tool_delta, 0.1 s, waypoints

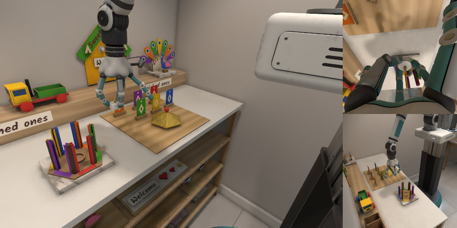R -171 269 599, -1 100 -5, -19 -5 -98, 34, tips 0 -2 143, 109 -35 132, 22 29 147, -22 29 147, -86 -28 147. Base. Camera 435, 3 46 89, 100 -6 0

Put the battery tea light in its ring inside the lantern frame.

R467572504499500494486t500501500i500500500m495498499r505498499l500500500 B500500500
